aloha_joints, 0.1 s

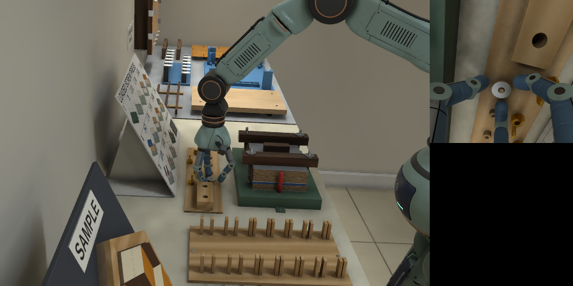R joints 5 58 78 1 42 2, 584 -55 16, -3 1 -100, 99 -13 -3, 35, tips 0 -26 146, 22 12 147, -22 13 146. Torso joints 321. Base. Camera 471 1237 671, 8 -92 -40, -99 -11 7
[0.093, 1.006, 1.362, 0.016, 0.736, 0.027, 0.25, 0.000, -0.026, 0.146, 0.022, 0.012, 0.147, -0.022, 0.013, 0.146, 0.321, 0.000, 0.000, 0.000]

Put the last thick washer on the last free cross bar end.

[0.093, 1.012, 1.360, 0.016, 0.732, 0.027, 0.12, 0.000, -0.020, 0.146, 0.015, 0.009, 0.146, -0.016, 0.009, 0.146, 0.321, 0.000, 0.000, 0.000]
